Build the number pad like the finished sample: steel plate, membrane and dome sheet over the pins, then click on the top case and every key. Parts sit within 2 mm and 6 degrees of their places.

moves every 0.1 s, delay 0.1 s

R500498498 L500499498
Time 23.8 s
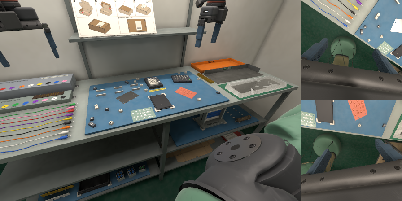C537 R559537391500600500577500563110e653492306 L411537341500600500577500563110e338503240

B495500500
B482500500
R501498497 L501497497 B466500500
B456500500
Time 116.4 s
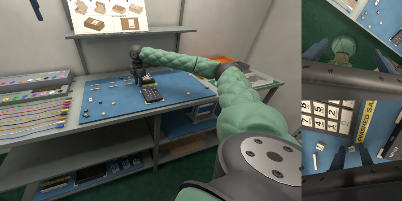C537 R479614437500600500569500428034e595570388 L412512340500600500577500563110e346487235

hold
hold
hold
R500494498500500500495
R500486498
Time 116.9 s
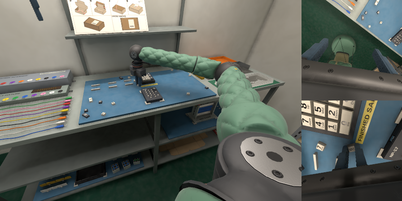C537 R479614437500600500569500428017e595570388 L412512340500600500577500563110e346487235

R504481493500502501500
R511481484500506500500
R521483473500510500500e519493492
R527483464500514500500e529492487
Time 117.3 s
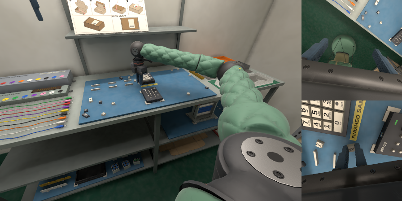C537 R482608433500600500565500424017e598568387 L412512340500600500577500563110e346487235

R532485459500516500500e535493483
R532490457499517500500
R530495459499516500500
R528499462499515500500
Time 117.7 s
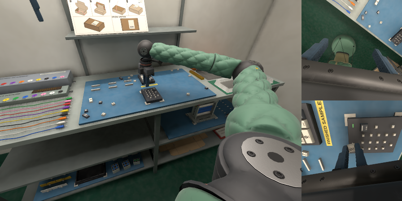C537 R494604417500600501547501412017e612565380 L411513340500600500577500563110e346487235

R523501468500512500500
R517501476500509500500
R510500486500505500500
R505499493
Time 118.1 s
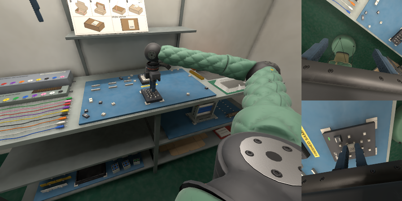C537 R503605405500600501533501405017e623564373 L411513340500600500577500563110e346487235

R501499497499501499500
hold
R500498499500500500500
R500499499
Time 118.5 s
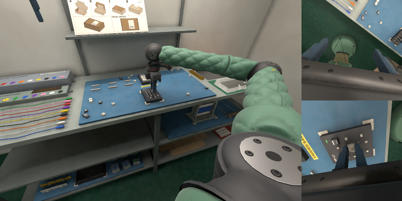C537 R503605405500600500531500405017e624564372 L411513340500600500577500563110e346487235

R499502499
R499506499
R499507499
R500505499
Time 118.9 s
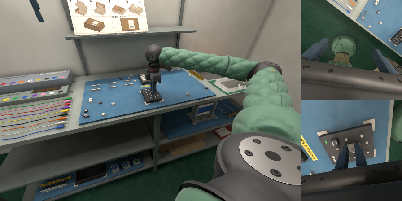C537 R503607405500600500531500405017e624564372 L411513340500600500577500563110e346487235

hold
R500499498500500500510
R500498498500500500504
hold
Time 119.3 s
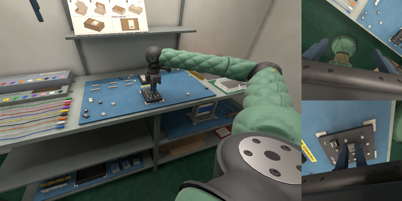C537 R503608405500600500531500405019e625564372 L411513340500600500577500563110e346487235

hold
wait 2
R500495499
R500490499
R499488499500500500479
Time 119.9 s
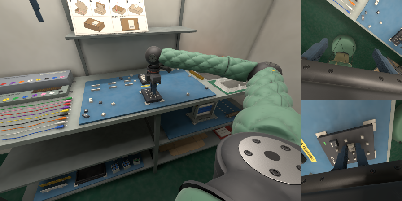C537 R503608405500600500531500405021e625564372 L411513340500600500577500563110e346487235

hold
hold
hold
R501502498
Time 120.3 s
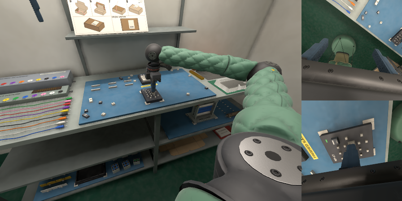C537 R503605405500600500531500405000e624564372 L411513340500600500577500563110e346487235

R501507498
R501512499
R500513499
R500515499
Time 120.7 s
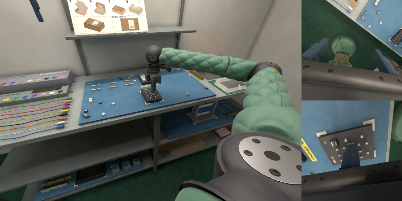C537 R503607405500600500531500405000e625564372 L411513340500600500577500563110e346487236

hold
R500515499
hold
hold
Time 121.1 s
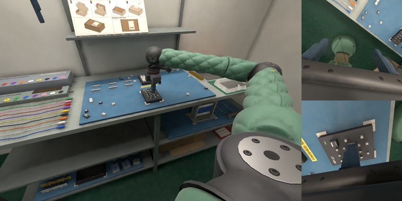C537 R503608406500600500531500405000e625565373 L411513341500600500577500563110e346488237

R500500499
R497487499500499500534
R487483496501493500500e485497511
R474485491501486500500
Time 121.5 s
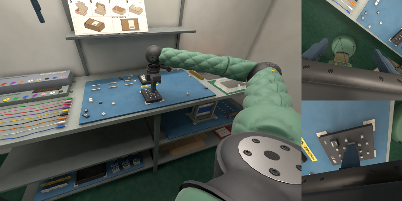C537 R503607405500600499532500405000e624564373 L411513341500600500577500563110e346487236

R459489487500478500500
R450492487500473500500
R446496487500471500500
R447498488500471500500
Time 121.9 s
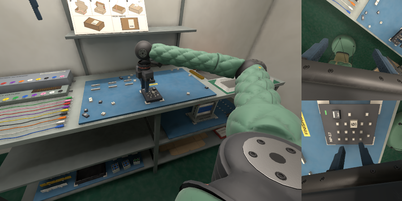C537 R491602402500600500552500415034e611564381 L411512340500600500577500563110e346487235

R446499487500470500500
R446501487500470500500
R447504487500471500500e445507519
R446506486500471500500e444506517
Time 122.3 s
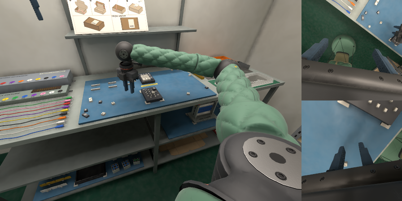C537 R467602397500600500585500448034e591567390 L411512340500600500577500563110e346487235

R447507487501472501500e446507514
R446509487501471501500e444511511
R450508488500473501500e447509508
R456509489500476500500e453507506
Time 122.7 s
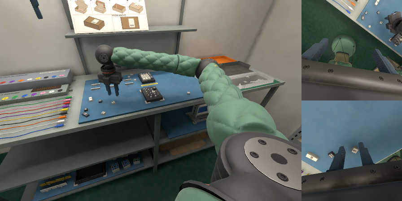C537 R445605392500600500599500486034e569569396 L412512340500600500577500563110e347486235

R468511491500481500500e465507504
R478507494500487501500e476506502
R488503496e486504501
Re492505500
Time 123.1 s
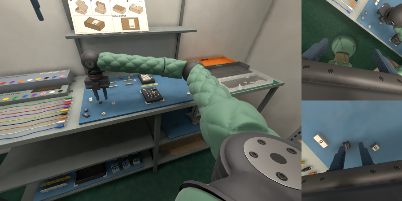C537 R432609389501600500599500513034e556571398 L412512340500600500577500563110e347486235

R500498499501500500500
hold
hold
hold
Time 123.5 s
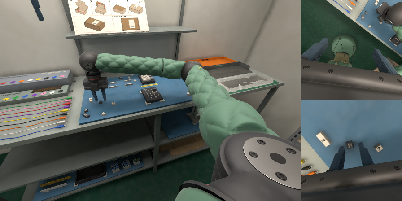C537 R430610389500600500599500516034e554572398 L412512340500600500577500563110e347487235

hold
R498500499500501500500
R495502500500502500500
R495506499
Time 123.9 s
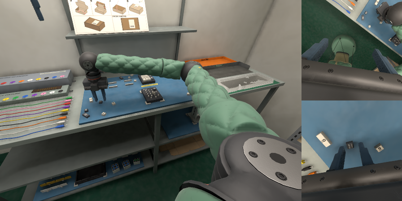C537 R429611389500600500599500515034e554572398 L412512340500600500577500563110e347487235

R498508499
R500507499
R500503499500500500478
hold
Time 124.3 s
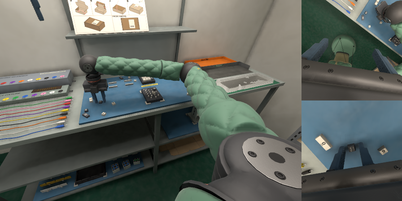C537 R428614389500600500599500514034e553574398 L412512340500600500577500563110e347487235

hold
hold
hold
hold
hold
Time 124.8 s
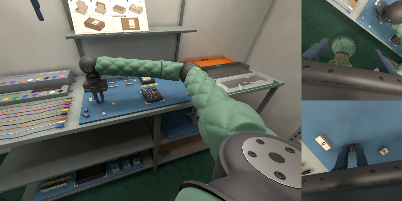C537 R428614389500600500599500514017e553574398 L412512340500600500577500563110e347487235

hold
R500497499500500500495
R500492499
R502487499500501500500
R513484503500508500500
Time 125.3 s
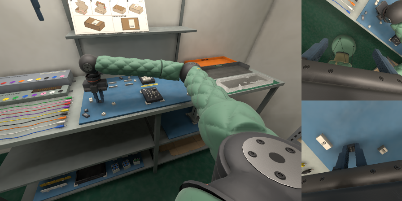C537 R428613389500600500599500514017e553573398 L412512340500600500577500563110e347487235

R527484508500517500500
R542484513500526500500
R550485516500531500500e545493494
R553486517500533500500
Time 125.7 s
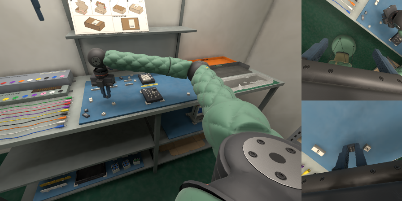C537 R441607393500600500599500488017e563571397 L412512340500600500577500563110e347486235

R554487518500534500500
R554490517500534499500
R554493518500534499500
R553496517500534499500
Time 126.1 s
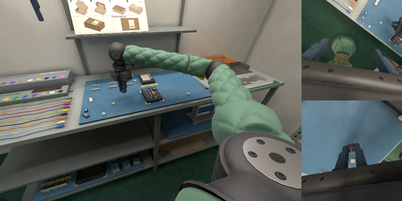C537 R460603400500600500585500448017e584568393 L412512340500600500577500563110e346487235

R553499517500534500500e545494482
R550501516500532500500
R544502514500527500500
R533502510500521499500
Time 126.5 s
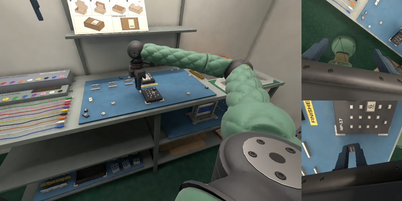C537 R483603408500600500548500412017e604565385 L412512340500600500577500563110e346487235

R523502507500515499500
R511500503501507500500
R504499501501503500500
hold
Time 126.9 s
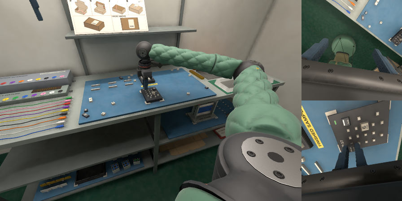C537 R492604411500600500531500405017e613565380 L411512340500600500577500563110e346487235

hold
R500502498
R499505498
R499507498
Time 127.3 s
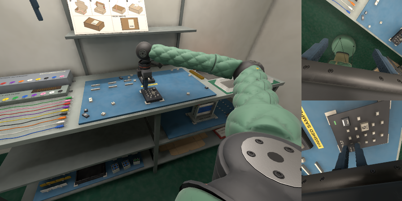C537 R491605411500600500531500405017e613565380 L411512340500600500577500563110e346487235

R499506499
R500503499
R500500499500500500510
R500498498500500500504
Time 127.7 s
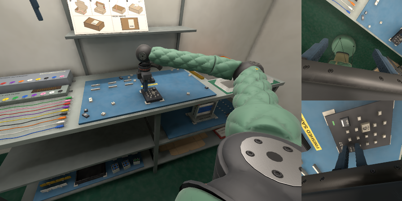C537 R491608411500600500531500405017e613566380 L411512340500600500577500563110e346487235

hold
R500498499
hold
R500493499
R500488498500500500479
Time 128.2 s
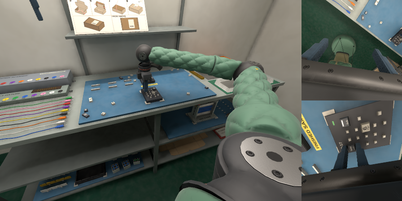C537 R491608411500600500531500405021e613566380 L411512340500600500577500563110e346487235

R500489498
hold
R500498499
R500499499
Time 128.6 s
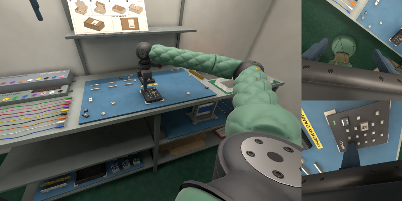C537 R491605411500600500531500405000e613565380 L411512340500600500577500563110e346487235

R500504499
R500510499
R500513499
R500514499
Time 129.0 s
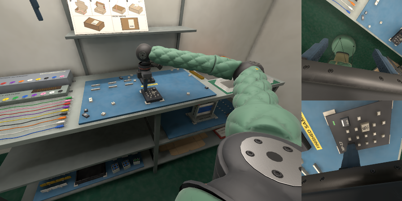C537 R491607411500600500531500405000e613566380 L411512340500600500577500563110e346487235

R500516499
hold
hold
R500500499
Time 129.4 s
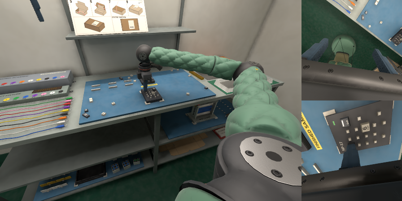C537 R491607412500600501531501405000e613567381 L411512340500600500577500563110e346487237

R499487500499498500534e495497503
R492483507500491500500e486496508
R485484515501482500500
R478490525501473500500
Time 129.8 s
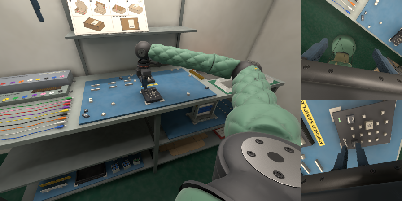C537 R489604413500600500539500408032e611565380 L411512340500600500577500563110e346487235

R475493534500467500500
R475502539500465500500
R477510542500464500500
R480513544501463500500e465505514
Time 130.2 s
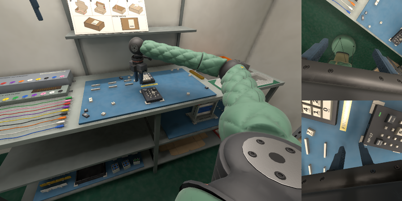C537 R480603428500600499576499435034e599566387 L411512340500600500577500563110e346487235

R483512543501464500500e468502512
R488506541501467501500
R491502538501469500500
R494498529501476500500
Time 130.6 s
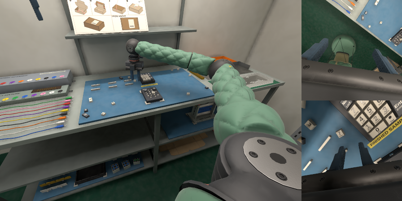C537 R473608445500600499598500478034e588567391 L412512340500600500577500563110e346487235

R496498520501483500500
R499498510501492500500
hold
hold
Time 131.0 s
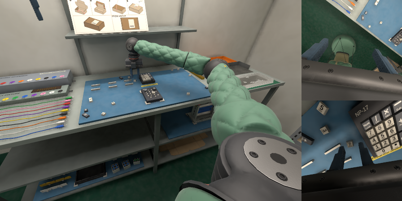C537 R472608453500600500600500499034e583568393 L412512339500600500577500563110e346487235

hold
R498501499500499500489
R496504499
R496508499
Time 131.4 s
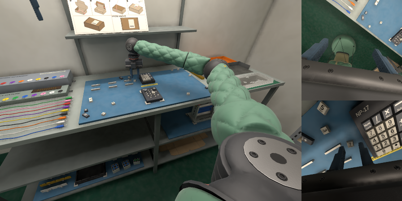C537 R472608453500600500600500500034e583568393 L412512340500600500577500563110e346487235

R498509498
R500509498
R500507498
R500505499
